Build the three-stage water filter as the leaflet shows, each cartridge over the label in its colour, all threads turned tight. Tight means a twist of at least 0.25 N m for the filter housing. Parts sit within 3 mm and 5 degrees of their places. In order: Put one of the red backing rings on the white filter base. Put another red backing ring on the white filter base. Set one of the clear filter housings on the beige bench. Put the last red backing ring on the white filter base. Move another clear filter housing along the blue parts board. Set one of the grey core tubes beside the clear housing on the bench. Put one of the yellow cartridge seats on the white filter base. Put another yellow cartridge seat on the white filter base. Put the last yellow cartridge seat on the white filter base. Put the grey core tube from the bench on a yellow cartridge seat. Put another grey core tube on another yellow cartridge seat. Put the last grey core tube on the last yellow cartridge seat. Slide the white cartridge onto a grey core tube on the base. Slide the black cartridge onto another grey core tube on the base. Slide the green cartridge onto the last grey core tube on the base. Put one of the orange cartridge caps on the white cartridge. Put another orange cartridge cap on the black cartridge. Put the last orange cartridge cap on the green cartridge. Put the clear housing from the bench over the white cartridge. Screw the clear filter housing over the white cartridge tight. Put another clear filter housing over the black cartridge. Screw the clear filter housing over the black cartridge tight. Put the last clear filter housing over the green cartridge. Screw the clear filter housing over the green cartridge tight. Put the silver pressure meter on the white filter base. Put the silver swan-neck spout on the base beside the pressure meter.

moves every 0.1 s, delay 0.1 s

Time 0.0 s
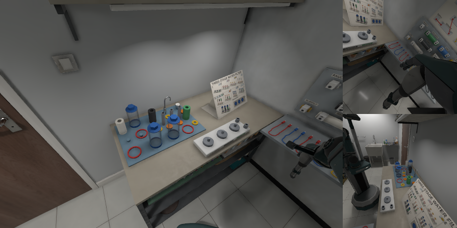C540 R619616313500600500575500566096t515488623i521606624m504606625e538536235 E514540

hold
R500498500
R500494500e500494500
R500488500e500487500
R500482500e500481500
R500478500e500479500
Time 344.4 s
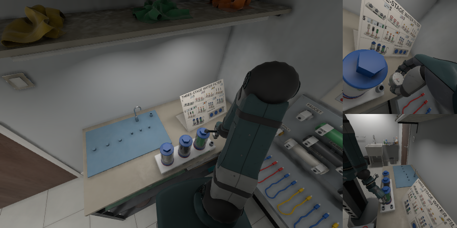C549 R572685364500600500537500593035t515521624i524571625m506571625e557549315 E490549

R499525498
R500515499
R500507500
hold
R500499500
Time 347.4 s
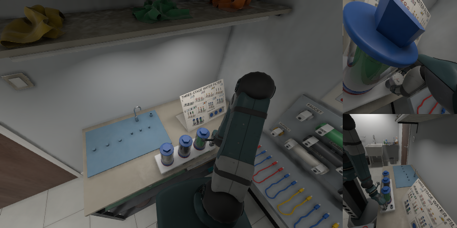C549 R572703364500600500537500593035t515521624i524571625m506571626e563563329 E490549

hold
hold
Rt501514497i499492498m500493498
Rt500505499i500497499m500498499
Rt500499500i500501500m500501500
Rt500497500i500503500m500503500
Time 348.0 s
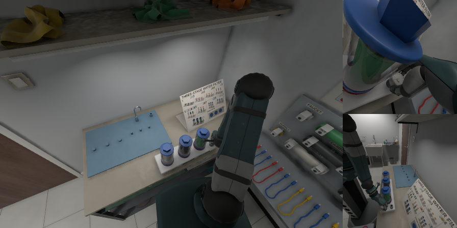C549 R572704364500600500537500593038t515520624i524572625m506572625e563563329 E490549

Rt500495500i500505500m500505500
Rt500490500i500512500m500512500
Rt500492500i500509500m500509500
Rt500495500
Rt500499500i500501500m500501500
hold
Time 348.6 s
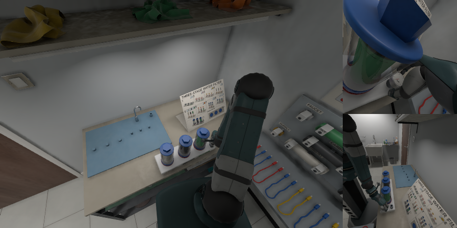C549 R572704364500600500537500593057t515511624i524583625m506583626e563563329 E490549

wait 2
R500489500
R500479500
R499479500
R499487499
R500494500
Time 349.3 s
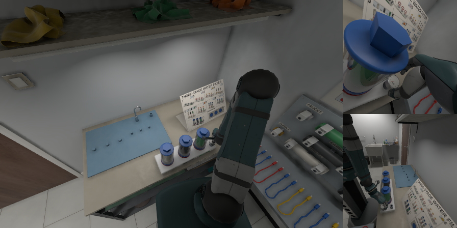C549 R572697364500600500537500593057t515511624i524583625m506583626e561557324 E490549

hold
hold
hold
R499481501t500506500i500494500m500494500
R498462502t500513500i500488500m500488500
R497449501500499500500i500488500m500488500
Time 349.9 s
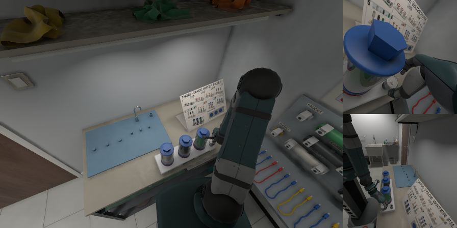C549 R572691364500600500536500593052t515513624i524580625m506580626e557550317 E490549

R497445501t500503500i500499500m500498500
R494444504500498500500t501508498i499496499m500496498
R488447507500496500500t500499500i500498500m500498500
R475460515499492500500t501507499i499493499m500494499
R462476522499488500500t500500501i500499501m500499501
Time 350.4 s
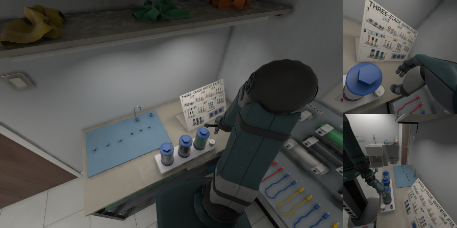C549 R568663366500600500532499595031t515524624i524570625m506570625e546535293 E490549

R453491527500486500500t500505499i500498499m500498499
R448499528500486501500t499498500i501501500m500501500
R446504528500486501500m500501500
R446505527500487501500t500497501
R445505527501487501500t500499501
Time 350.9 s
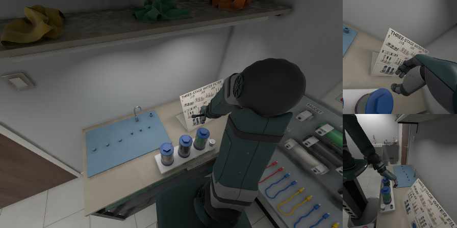C549 R544660380500600499508501600029t515525624i524569625m506569625e540537299 E490549

R445504526501487501500
R444504525500488500500
R444505524500488501500
R444505523501489501500
R444505523501490501500
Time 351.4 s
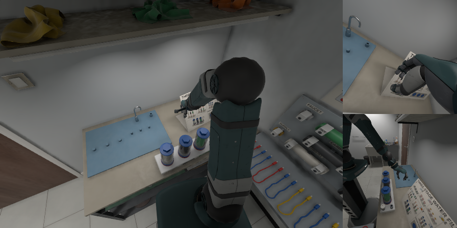C549 R516662393501600499485501599030t515524625i524569625m506569625e531543309 E490549

R444505522500490501500
R444505522500490500500
R444504521501491500500
R444504520501491501500
R444504519501492501500
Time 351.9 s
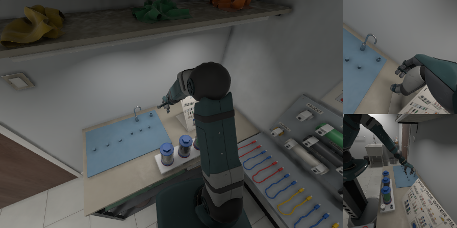C549 R488663405501600500468501595030t515524625i524569625m506569625e520551319 E490549

R444505518500492501500
R443504517500492501500
R443504517501492501500
R444504516501493501500
R444504515500493501500
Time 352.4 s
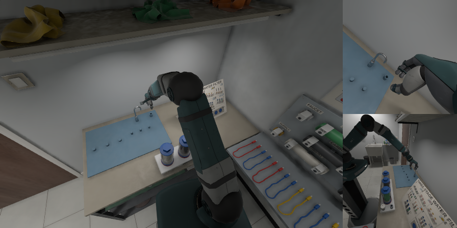C549 R459665415500600500455500589030t515524625i524569625m506569625e507564327 E490549

R444504515500493500500
R446506514501494500500
R455515511501495501500
R466524507501497501500
R482524504
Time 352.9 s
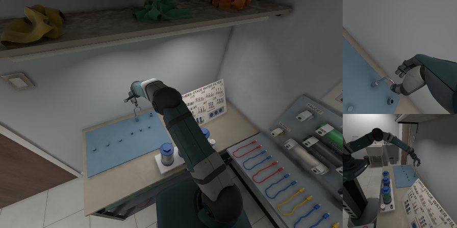C549 R433670422501600500445501584030t515524625i524569625m506569625e495583333 E490549

R493519501
R499510500
hold
hold
R501500500500500500500
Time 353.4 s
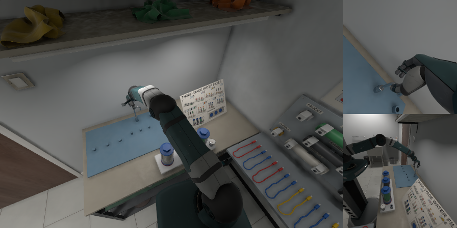C549 R430677423500600500445500583030t515524625i524569625m506569625e494588334 E490549

hold
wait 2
R500503501
R500508501
R500516501
R500520500
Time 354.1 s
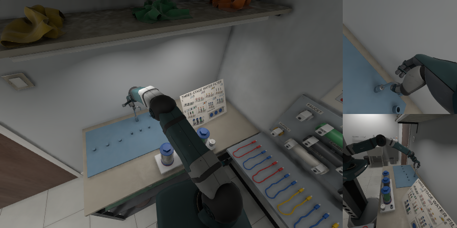C549 R430680423500600500445500583030t515524625i524569625m506569625e493590334 E490549

R501523499
R500520500
R500515500
R500507500
R501503500
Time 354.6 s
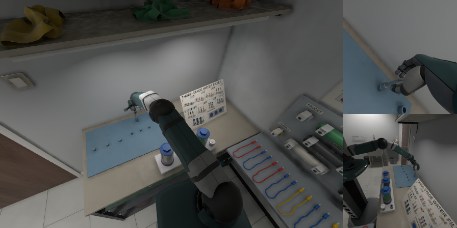C549 R430689423500600500445500583030t515524625i524569625m506569625e492595336 E490549

hold
hold
hold
Rt500506500i500496501m500496501
hold
Rt500506500i500495500m500495500
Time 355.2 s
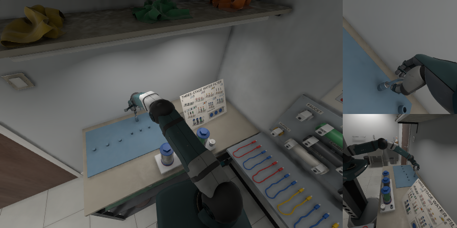C549 R430689423500600500445500583024t515528625i524567626m506567626e492595336 E490549

Rt500505500i500493500m500494500
Rt500504500i500493500m500494500
Rt500505500m500494500
Rt500505500i499493500m500494500
Rt500505500i499493500m500494500
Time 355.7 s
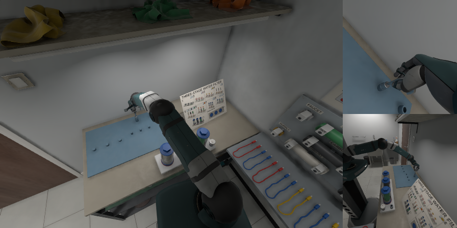C549 R430689423500600500445500583009t515535625i524558626m506559626e492595336 E490549

Rt500505500i500493500m500494500
Rt500501499i500496499m500498499
Rt500505498i500497498m500497498
Rt500507497i499497498m500497497
Rt500507498i500502499
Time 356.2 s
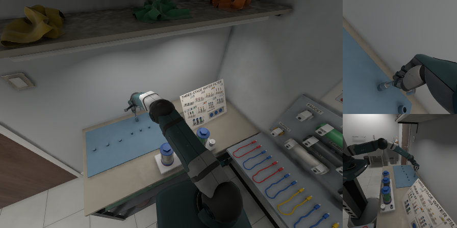C549 R430689423500600500445500583001t515537624i523549625m507556626e492595336 E490549

Ri500502500m499496498
Rm499495499
hold
Ri500499500
R500491500
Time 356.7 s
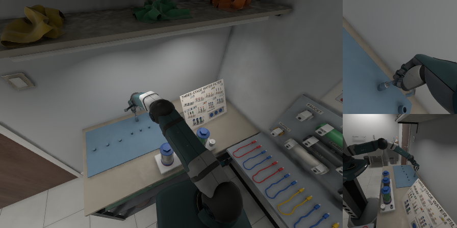C549 R430689423500600500445500583001t516538624i523551625m506556626e492595336 E490549

R500477500
R500470499
R500474499
R500484500t499506499
Rm500495497
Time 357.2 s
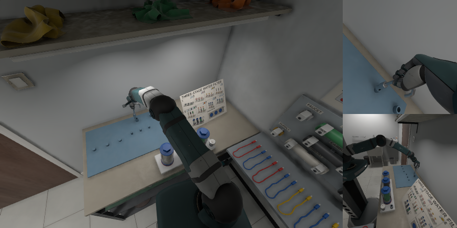C549 R430678423500600500445500583000t516538624i524551626m506556626e494588334 E490549

Rt499507498i500498499
Rm500494497
R500499500
Ri499499500m500495498
hold
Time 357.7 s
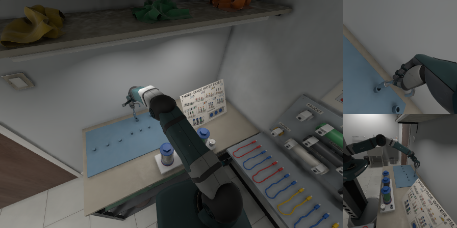C549 R430678423500600500445500583000t516538624i524551625m506556626e494588334 E490549

hold
R511488499500501500500
R523477497499502499500
R538479495498504499500
R548489493498506499500
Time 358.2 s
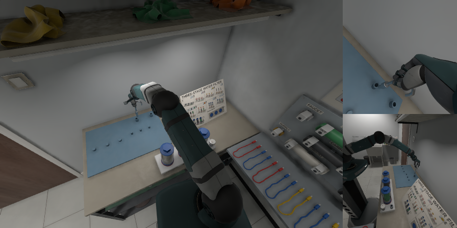C549 R439671422501600499448501585000t516538624i523551626m507556626e498579332 E490549

R554496493497507499500
R555496492497507498500
R555496492497507498500
R555496491497507498500
R555497491497508498500t498506498i500499499m499494497
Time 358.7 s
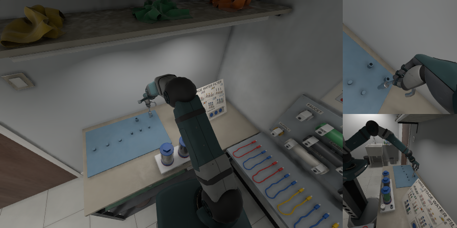C549 R467669417502600494459506591000t516538624i523551626m507556626e510565329 E490549

R555497490497508499500
R555496490497508499500
R555496489497509499500
R555496489496509499500
R555497488496509499500
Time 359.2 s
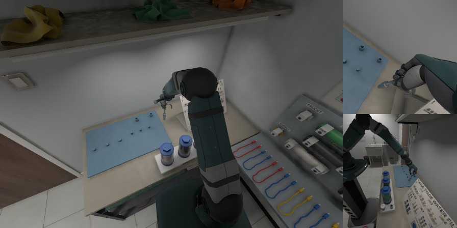C549 R495667410502599489474511596000t515538624i524551625m506556626e522555324 E490549

R555497487497509499500
R555496487497509499500
R555496486497510499500
R555498486497510499500
R555501485496511499500
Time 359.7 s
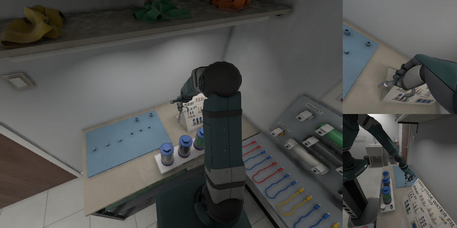C549 R523666403501599484492516598000t515538624i524551625m506556626e534549319 E490549

R555503485496511500500
R555505484497511500500
R554506483497511500500
R554506482497512500500
R554506482497512500500
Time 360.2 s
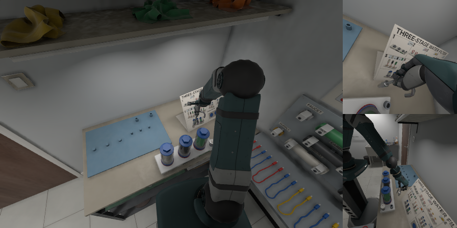C549 R550669394497598478513522597000t515538624i524551625m506556626e544547316 E490549

R550507483497511500500
R543509485497509500500
R530511490498506500500
R518511494499503500500
hold
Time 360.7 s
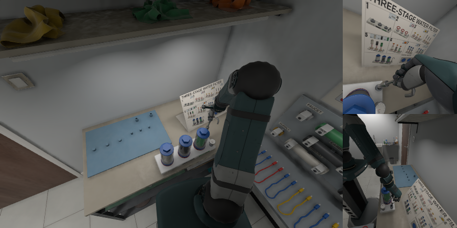C549 R567674387493597475526526593000t515538624i524551625m506556626e552548317 E490549

R503502499
R501500500500500500500
hold
hold
hold
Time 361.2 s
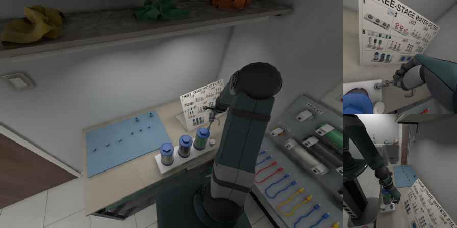C549 R568674387493597475526526593000t515538624i524551625m506556626e552549317 E490549

hold
hold
hold
hold
hold
hold
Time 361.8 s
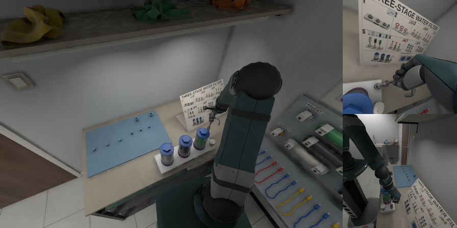C549 R568674387493597475526526593000t515538624i524551625m506556626e552549317 E490549

hold
R500501499
R500502498
R501502497
R501502498
R500501499
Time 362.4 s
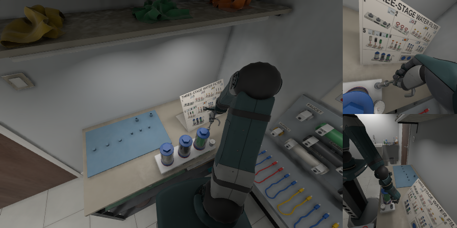C549 R569675386493597475526526593000t515538624i524551625m506556626e553549317 E490549

hold
hold
hold
hold
hold
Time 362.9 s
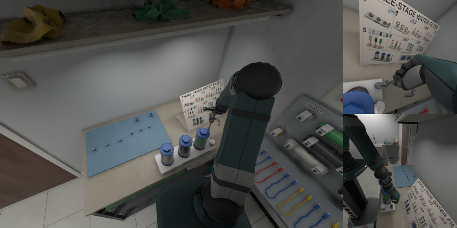C549 R568675386493597475526526593000t515538624i524551625m506556626e553549317 E490549

hold
R500501500
R500503500
R500505500
R500505500
R500505500
R500504499
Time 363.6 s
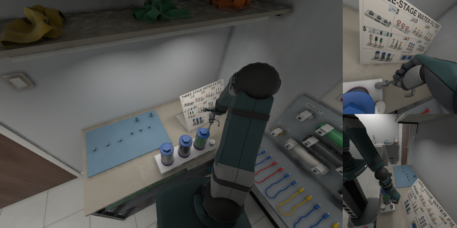C549 R568677386493597475526526593000t515538624i524551625m506556626e553550319 E490549

R500503499
hold
hold
hold
R497499496504500499500
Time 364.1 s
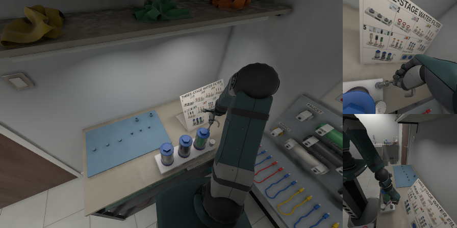C549 R568678386493597475526526593000t515538624i524551625m506556626e553550319 E490549

R494499492509500498500
R493500489510499497500
R493501490510499497500
R493503491509499498500
R494504491509499498500
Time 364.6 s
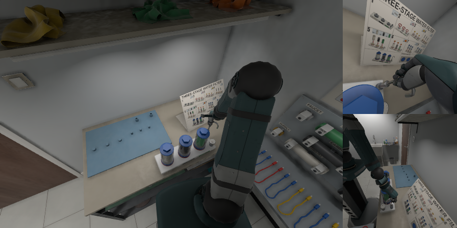C549 R566679382497599490526511596000t515538624i524551625m506556626e551547315 E490549

R495507492507499498500
R496509493506499499500
R497509496
R499507499501500500500
R500506500
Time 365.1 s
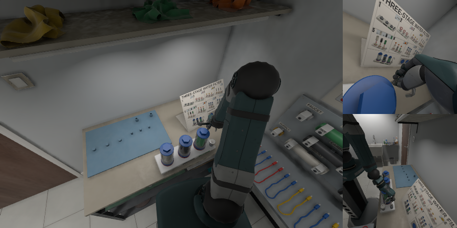C549 R563682379500600500525500597000t515538624i524551625m506556626e551549318 E490549

R500504500
hold
hold
hold
Rt499503499m500497499
Rt500501500i500500501m500499500
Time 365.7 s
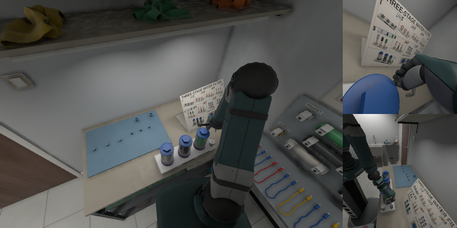C549 R564684379500600500525500597000t515538624i524551625m506556626e552550318 E490549

Rt500498500i500502500m500502500
Rt500496500i501506501m500504500
Rt500490499i500512499m500511499
Rt500484499i501521498m500516499
Rt500489500i500517499m500511500
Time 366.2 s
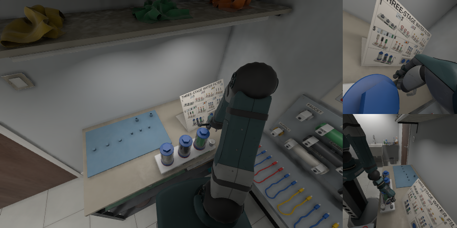C549 R563684379500600500525500597019t516529624i524560626m506566625e552550318 E490549

Ri500510499m500505500
hold
hold
Rm501499500
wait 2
R513500495500503500500
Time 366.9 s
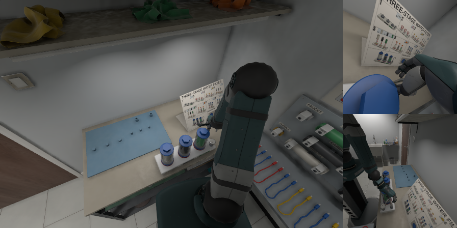C549 R563684379500600500525500597032t515524624i524570625m507570625e551550318 E490549

R526500490500507500500
R529499491501507500500
R524499496501506500500
R518499504500504500500
R514500510
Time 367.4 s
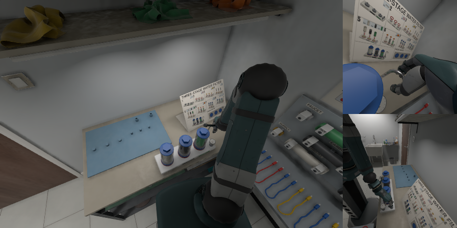C549 R575684377500600500535500594032t515523624i524570625m507570625e557550317 E490549

R511500513
R508500514
R505500515
R503500516t499501500
R500500515500499500500
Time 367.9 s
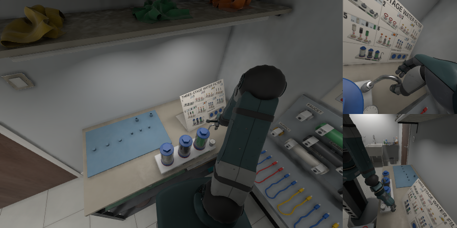C549 R579684385500600500535500593034t516521625i524570625m507570625e558552320 E490549

R499500512
R499500508501499500500
R500500503t498504499
R501500497500500500500
R502498493t498505499
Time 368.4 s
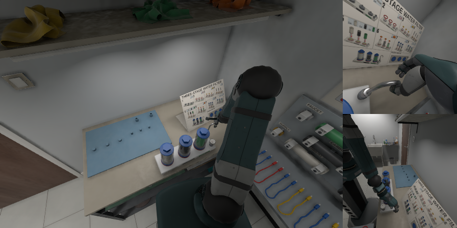C549 R578684388500600500535500594033t516522625i524570625m507570625e558553321 E490549

R502490494
R501481497t499502500
R500473499500500500500t501499501
R498470499
R492473493500499500500t501498500
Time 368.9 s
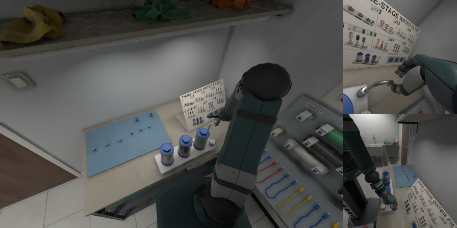C549 R578673386500600500535500594031t515524625i524570625m507570625e555547313 E490549

R486479488500498500500
R489488491
hold
hold
hold
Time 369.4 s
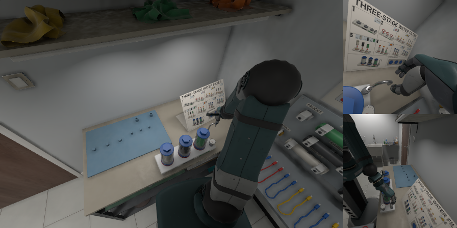C549 R575668383500600500533500594032t515523624i524570625m507570625e552542307 E490549

hold
hold
hold
R508509502500501500500
R514518503500503500500
